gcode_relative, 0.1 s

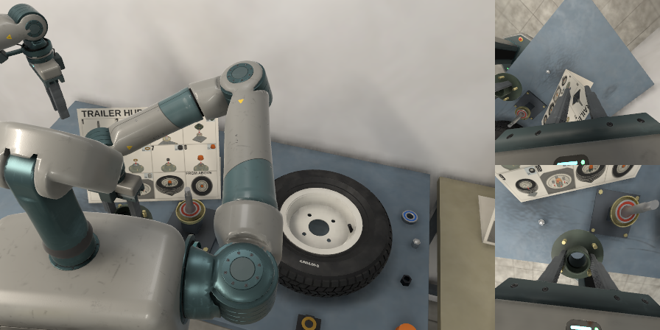R 393 97 167, 0 0 -100, -21 -98 0, 58. L 638 318 322, -1 0 -100, 74 67 -1, 37. Base. Camera -266 -266 1086, 69 5 -72, 8 -100 1

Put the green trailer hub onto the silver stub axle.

T1 G91 G1 X3.2 Y-5.0 Z8.3 A0.0 B0.0 C0.0 S47.8
